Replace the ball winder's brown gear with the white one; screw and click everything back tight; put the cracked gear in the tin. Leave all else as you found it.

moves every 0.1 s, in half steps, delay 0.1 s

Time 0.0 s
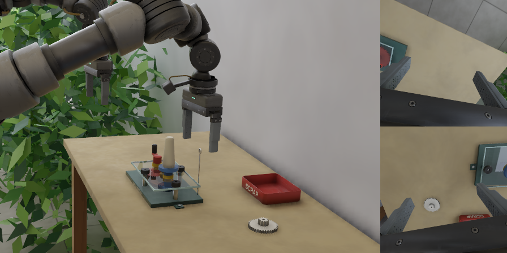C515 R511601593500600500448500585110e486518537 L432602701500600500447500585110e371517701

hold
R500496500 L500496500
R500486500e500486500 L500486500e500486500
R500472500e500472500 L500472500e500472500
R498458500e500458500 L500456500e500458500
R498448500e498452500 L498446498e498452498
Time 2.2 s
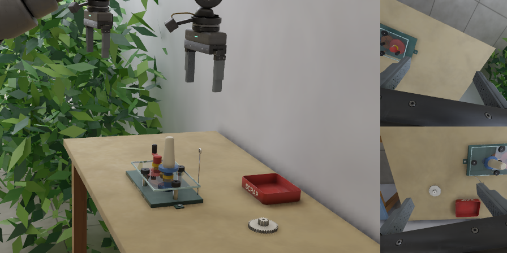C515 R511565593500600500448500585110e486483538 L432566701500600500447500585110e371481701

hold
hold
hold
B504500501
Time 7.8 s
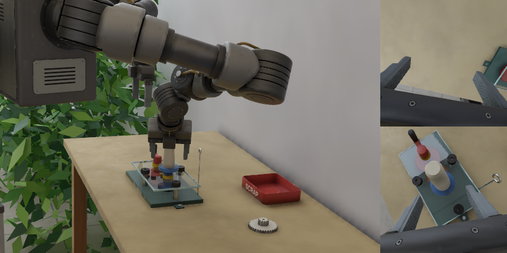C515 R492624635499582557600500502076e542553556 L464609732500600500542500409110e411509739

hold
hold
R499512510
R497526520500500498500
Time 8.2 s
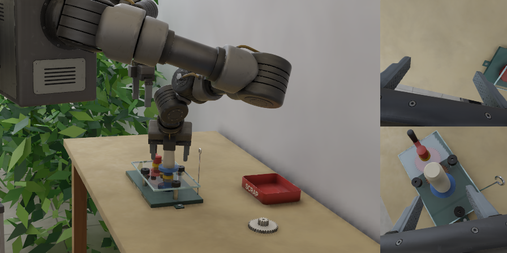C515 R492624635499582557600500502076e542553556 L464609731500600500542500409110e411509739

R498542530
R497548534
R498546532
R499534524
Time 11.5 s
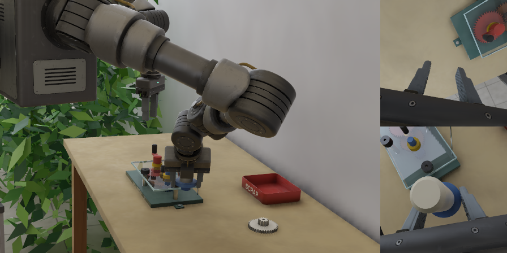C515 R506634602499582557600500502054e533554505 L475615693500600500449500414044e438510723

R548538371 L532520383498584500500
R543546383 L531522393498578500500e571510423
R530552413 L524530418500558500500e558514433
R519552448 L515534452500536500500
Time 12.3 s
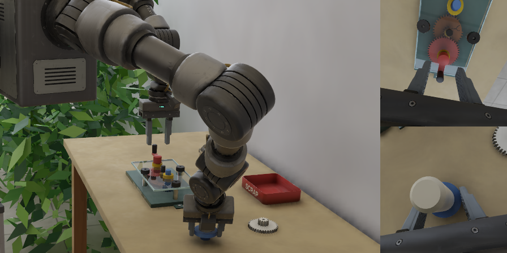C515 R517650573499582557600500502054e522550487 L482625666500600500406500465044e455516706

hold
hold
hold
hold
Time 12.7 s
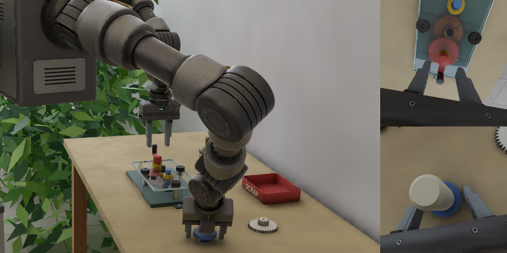C515 R517651573499582558600500502076e523550487 L482626666500600500406500465044e455517705

hold
hold
hold
R499484490 L500514498
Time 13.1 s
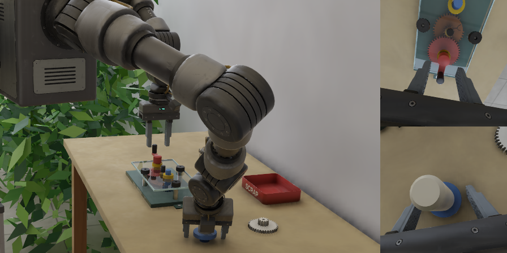C515 R517651573499582557600500502076e523550487 L482626666500600500407500464044e455517705

R501466478 L500530498
R501446462 L500546498
R501432452 L500550500500500498500e501550504
R501424448500502500500 L498544500
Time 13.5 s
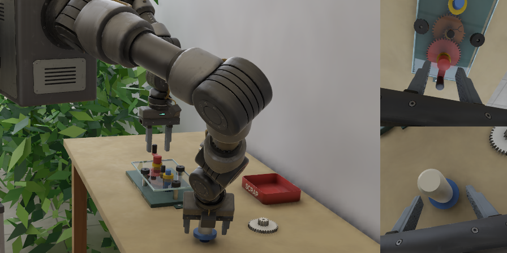C515 R517643568499582557600500502076e518542480 L483632666499600500407500464044e456524705

R505420450498508500500 L498534500498500498460e495540507
R521424463492528501500 L500518500500500500460e495524505
R539434481488552502500 L500508500500498500460
R550454503483568506500
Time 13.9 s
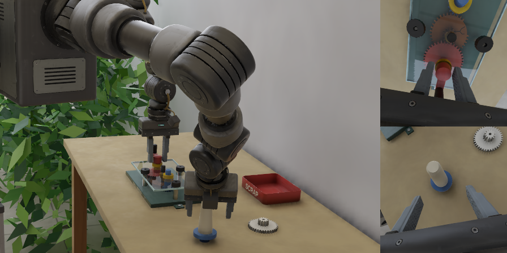C515 R519630560504583555600500494076e511532472 L482638666500600500407500464025e456529705

R554472516481576507500 L500502502500500500500
R551482525481578509500
R543488526484576510500
R537490527486574512500
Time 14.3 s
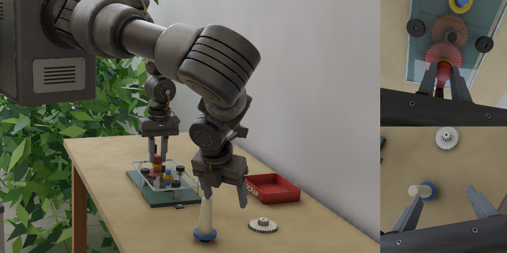C515 R528623561523590538585501447076e516534477 L482638666500600500407500464024e455530706

R525492526486574514500e597518631
R515492524488574514500e593492642
R507490523488574516500e582460649
R493490523489582521500e572430649
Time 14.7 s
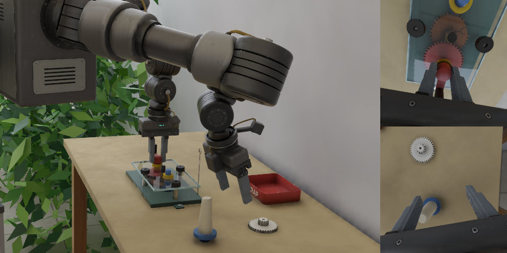C515 R533621566528595516544502410076e537535505 L482638666500600500407500464024e455530706

R481488524492594525500e555412643
R469486522496602526500e533424614
R456486524500604526500e516454571
R448490523507598525500e507482535 L500502500
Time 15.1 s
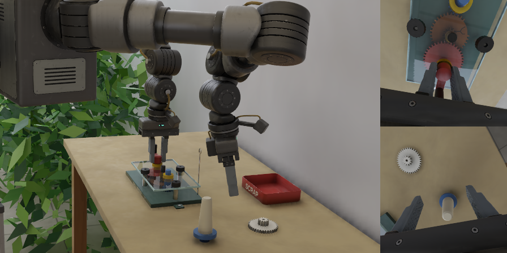C515 R529618571516599499481502402076e545522527 L482638666500600500407500464024e455530706

R451496521509588521500e503496510
R461506517508568517500
R474520511507544511500
R487514506503522505500
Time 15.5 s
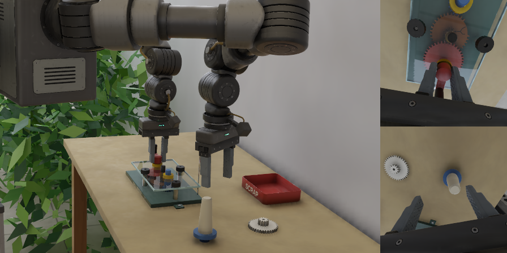C515 R521618575502600499433500425076e545522528 L483638666500600500407500464024e455530706

R495506503502508502500
hold
hold
R500500500 L500482500
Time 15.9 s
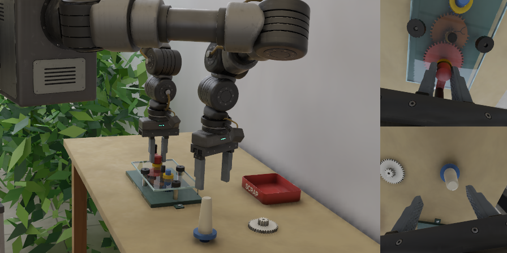C515 R520620576500600500429500430076e545523528 L483638666500600500407500464024e455530706

R499500504500502500464 L500462502
R492500517500512500500 L498444512496500497500
R483500536500528500500 L492450527492500497500
R471500565500548500500 L486476557484500496500
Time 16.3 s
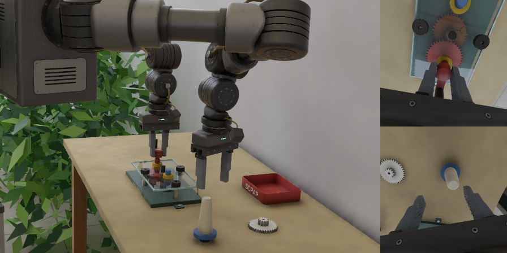C515 R519620577500600500427500432060e545523529 L483632667501600499407500464024e454525707

R461502589500566500500 L482504586479500493500
R455502607500580500500e498500641 L479530608473500490500
R449502616500588500500 L478542614471500488500
R447502620500592500500 L478548616471500488500
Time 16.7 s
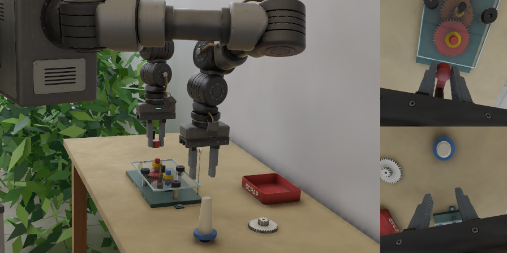C515 R513620592500600500406500467040e547524550 L480631681505599487407500464024e439525724

R447502616500592500500 L476548612471500488500
R450504610502590500500 L479548608473500488500e415554543
R456508601502582500500 L480550600475500488500e434554527
R467518576502560500500 L486548573483500492500e462550511
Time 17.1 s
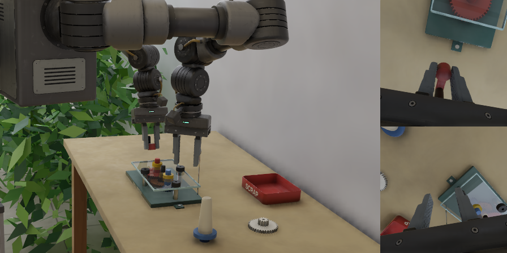C515 R501621618500600500406500535040e539526582 L475642706513593465407500464024e416538738

R479528548500538500500 L492544545488500496500
R491532519500518500500 L499536518
R498530502 L502528502
R500518498 L501516496
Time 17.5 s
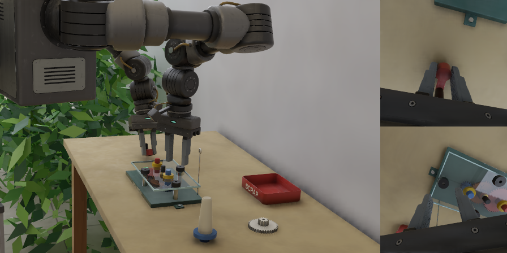C515 R497625627500600499417501556040e536530589 L473650715516590458407500464024e415544737

L500506498500500498520
hold
R500500500
hold
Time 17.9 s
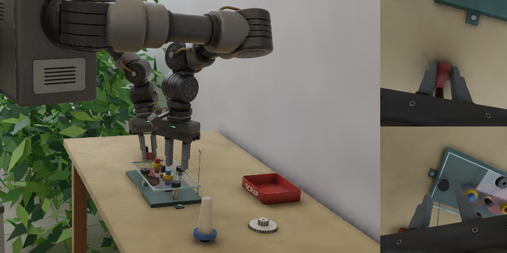C515 R497628627500600500417500556040e536532589 L473652715516590459407500465034e415545737

hold
hold
hold
hold
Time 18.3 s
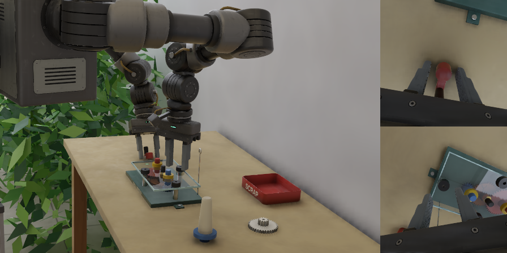C515 R498628626500600500417500556040e536532589 L473652715516590459407500464044e415545737

hold
hold
R500514500 L497482508
R500532500 L494466515502496500500
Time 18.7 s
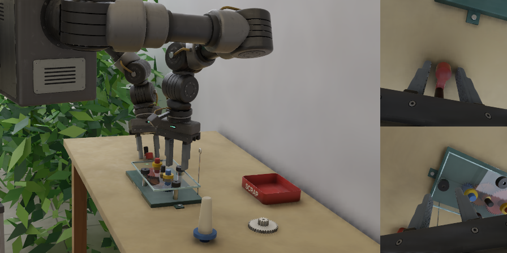C515 R498628627500600500417500556040e536533589 L473652715516590459407500465044e415545737

R498546500e495532503 L493456521506482503500
R498552500e498532500 L495456520509464505500
R500544500 L498462516513438510500
R500532498502502500460 L500468514516418514500
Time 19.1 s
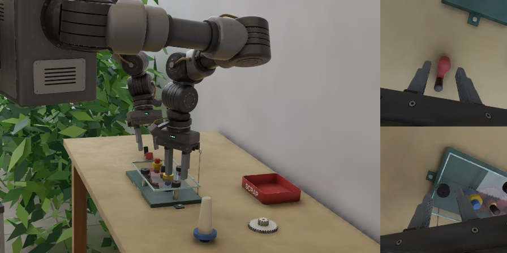C515 R497637627500600500417500556040e535540589 L472643719520592466414500449044e408539741

R500518498 L500472512517404521500
L501470510517396525500
L499472508512396528500e542482488
L495474505508396529500e555482481
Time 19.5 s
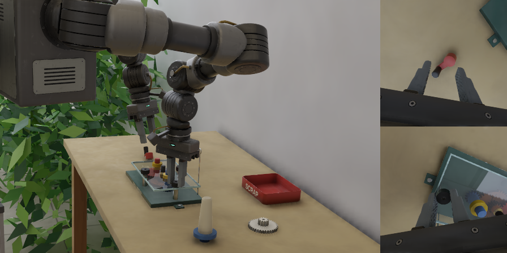C515 R497640626500600500418500557023e535541589 L472638721521597491463499407044e409536741

L493476505502402529500e555486479
L494476501498410526500e549490481
L496480501497428520500
L496486499496450514500
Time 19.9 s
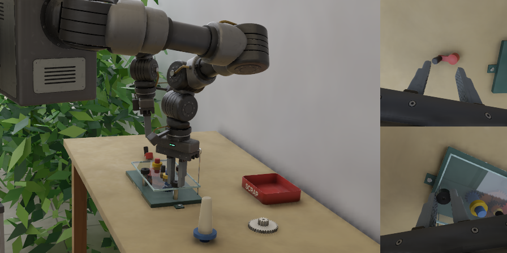C515 R497640626500600500418500557023e535541589 L471633722505600501526499404044e417534738

L498494500497474508500
hold
hold
L500500500
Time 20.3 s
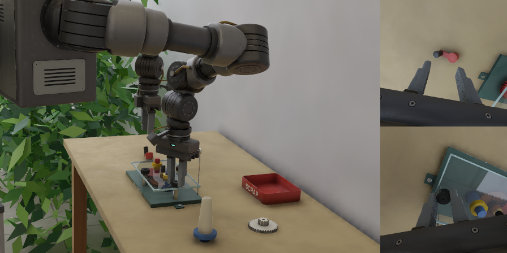C515 R497640626500600500418500557023e535542588 L470631722501600500542499409044e419534737

hold
R500502500500472500500
R500502500500424500500
R500502500500386500500e496476514
R500502500500370500500
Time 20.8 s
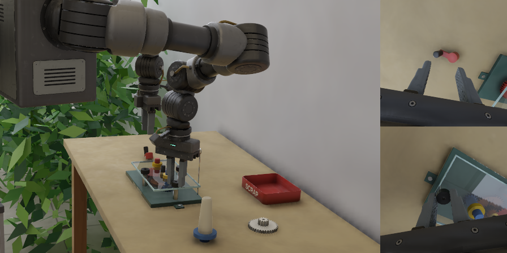C515 R497640626500600500404500529023e535540589 L470631722500600500542499409044e419534737

R500502500500368500500
R500502500500370498500
R500502500500370498500e494476517
R500502500500368498500
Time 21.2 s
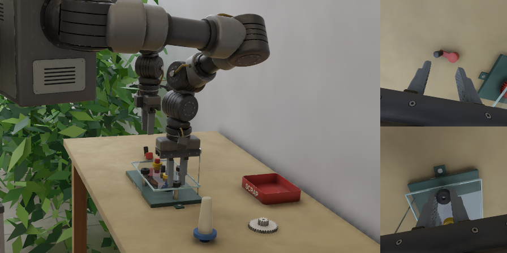C515 R497640626500600500417500444023e534535592 L470631722500600500542499409044e419534737

R500502500500368498500
R500502500500370498500e497496506
R500502500500368500500
R500502500500370500500e500496502
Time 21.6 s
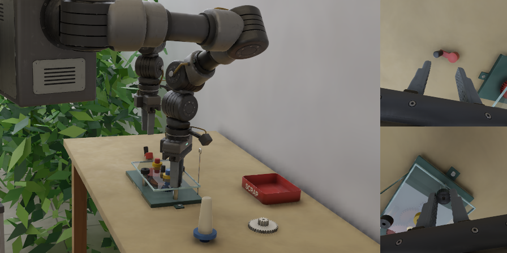C515 R497640626500600500492500400023e533532594 L470631722501600500542499409044e419534737

R500502500500368500500e500502500
R500502500500368500500
R500502500500368500500e503504496
R500502500500370500500
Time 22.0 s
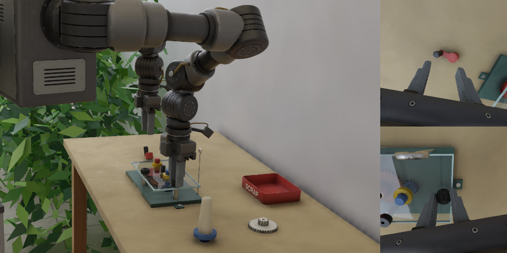C515 R497640626500600500565500424023e533532594 L470632722500600500542499409044e419534737

R500502500500370500500e497498504
R500502500500368500500e503504496
R500502500500368500500
R500502500500370500500e500502500
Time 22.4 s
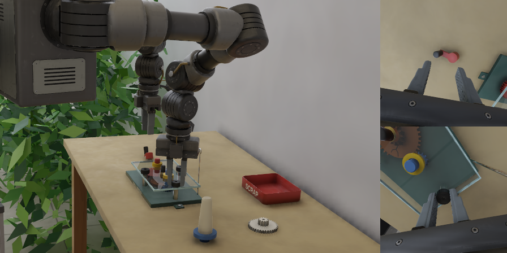C515 R497640626500600500599500514023e533532594 L470631722501600500542499409044e419534737

R500502500500368500500e500502500
R500502500500370500500
R500502500500370500500e503504496
R500502500500368500500
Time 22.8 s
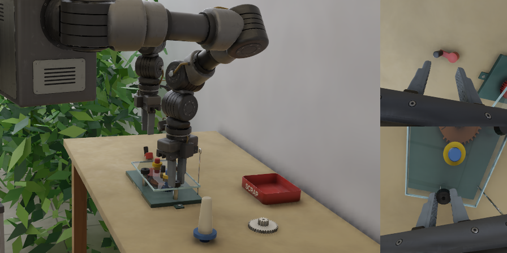C515 R497640626500600500561500579023e533532595 L470631722500600500542499409044e419534737

R500502500500370500500
R500502500500370500500
R500502500500398500500
R500502500500444500500
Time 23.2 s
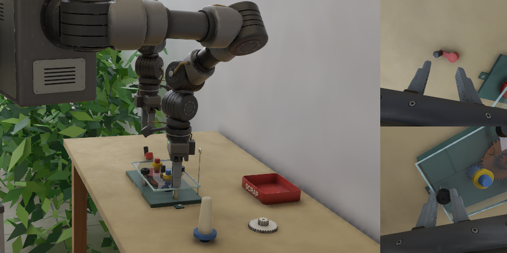C515 R497640626500600500467500594023e532529596 L470631722501600500542499409044e419534737

hold
hold
R500502500500500500500
R500502500500500500510
hold
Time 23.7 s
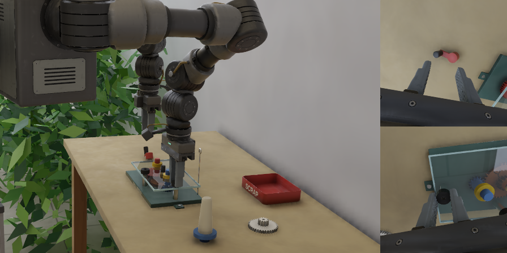C515 R497640626500600500453500588023e532529597 L470631722500600500542499409044e419534737

hold
hold
R500500500500508500500
R500498500500550500500
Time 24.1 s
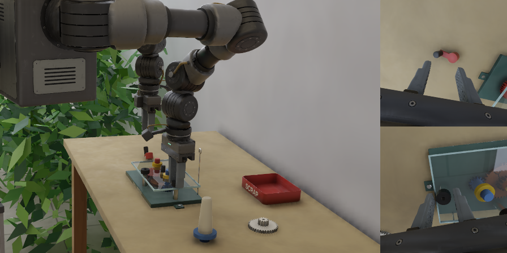C515 R497640626500600500453500588033e532529597 L470631722500600500542499409044e419534737

R500498500500596500500
R500500500500624500500
R500502500500628500500
R500500500500632500500e506522487
